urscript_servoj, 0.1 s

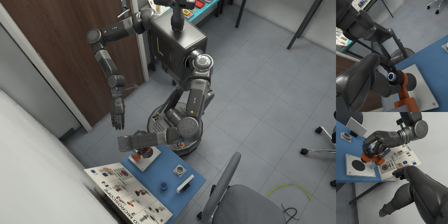R joints 77 28 -97 109 -148 37 -137, 450 66 988, 29 19 -94, 45 84 31, 96, tips 15 -12 123, 21 106 124, 4 106 125, -13 107 122, -28 104 102. L joints 80 41 -94 75 112 -100 -131, 427 256 949, 5 0 -100, 96 26 4, 40, tips 17 -18 125, 25 -73 126, 7 -73 126, -10 -43 56, -22 -42 51. Torso joints 382. Base. Camera 590 708 2126, -29 -40 -87, -78 62 -2
servoj([1.3394, 0.4929, -1.6951, 1.8985, -2.5865, 0.6513, -2.3924]) # right
rq_move(0) # right
set_thumb([0.015, -0.012, 0.123]) # right
set_index([0.021, 0.106, 0.124]) # right
set_middle([0.004, 0.106, 0.125]) # right
set_ring([-0.013, 0.107, 0.122]) # right
set_little([-0.028, 0.104, 0.102]) # right
servoj([1.3917, 0.7100, -1.6356, 1.3075, 1.9482, -1.7455, -2.2821]) # left
rq_move(149) # left
set_thumb([0.017, -0.018, 0.125]) # left
set_index([0.025, -0.073, 0.126]) # left
set_middle([0.007, -0.073, 0.126]) # left
set_ring([-0.010, -0.043, 0.056]) # left
set_little([-0.022, -0.042, 0.051]) # left
set_torso([0.382])
set_base([0.000, 0.000, 0.0000])

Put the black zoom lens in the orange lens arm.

servoj([1.3382, 0.4927, -1.6949, 1.8987, -2.5880, 0.6516, -2.3920]) # right
servoj([1.3934, 0.7488, -1.6393, 1.3203, 2.0035, -1.6732, -2.1556]) # left
rq_move(134) # left
set_thumb([0.017, -0.014, 0.125]) # left
set_index([0.025, -0.076, 0.126]) # left
set_middle([0.007, -0.077, 0.126]) # left
set_ring([-0.010, -0.043, 0.057]) # left
set_little([-0.021, -0.041, 0.052]) # left
